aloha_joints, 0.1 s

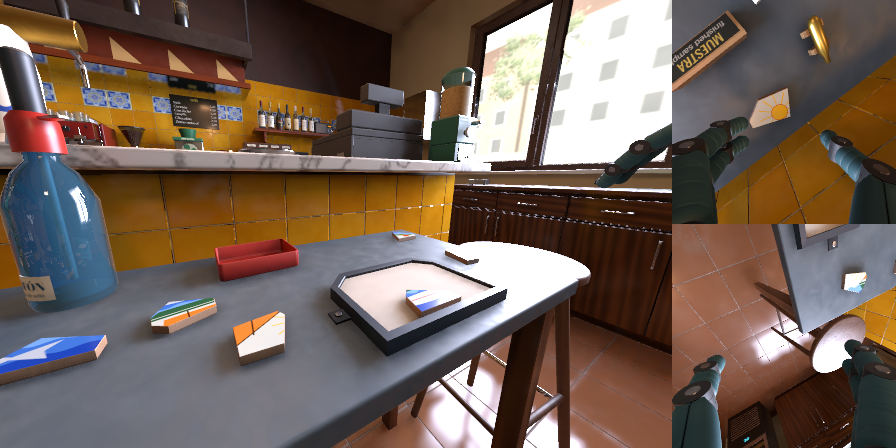R joints 32 91 10 131 77 -94 36, 441 -383 159, 41 -15 -90, 90 24 37, 126, tips 0 -75 146, 12 74 147, -12 74 147. L joints 86 124 -91 90 -81 55 71, 352 717 90, 14 28 -95, 13 95 30, 79, tips 0 49 146, 12 -47 147, -12 -47 147. Torso joints 405. Base. Camera 192 2 186, 98 2 -21, 2 -100 0
[1.508, 2.156, -1.589, 1.577, -1.410, 0.966, 1.238, 0.63, 0.000, 0.049, 0.146, 0.012, -0.047, 0.147, -0.012, -0.047, 0.147, 0.557, 1.592, 0.177, 2.291, 1.336, -1.635, 0.625, 1.00, 0.000, -0.075, 0.146, 0.012, 0.074, 0.147, -0.012, 0.074, 0.147, 0.405, 0.000, 0.000, 0.000]

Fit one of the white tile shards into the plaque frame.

[1.487, 2.023, -1.659, 1.364, -1.177, 1.028, 1.128, 0.63, 0.000, 0.049, 0.146, 0.012, -0.047, 0.147, -0.012, -0.047, 0.147, 0.555, 1.591, 0.179, 2.291, 1.336, -1.635, 0.624, 1.00, 0.000, -0.075, 0.146, 0.012, 0.074, 0.147, -0.012, 0.074, 0.147, 0.405, 0.000, 0.000, 0.000]
